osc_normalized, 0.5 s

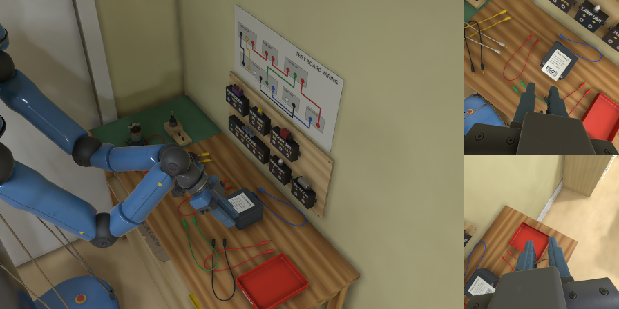R 629 -368 422, 53 -40 -74, -60 -80 0, 22. L 614 -83 321, 42 39 -82, 67 -74 0, 22. Base. Camera 365 -1169 1437, 23 70 -68, 95 -31 0

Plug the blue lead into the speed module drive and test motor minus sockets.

[0.000, 0.000, 0.000, 0.000, 0.000, 0.000, 0.52, 0.000, 0.000, 0.000, 0.000, 0.000, 0.000, 0.54, 0.307, 0.061, 0.441]
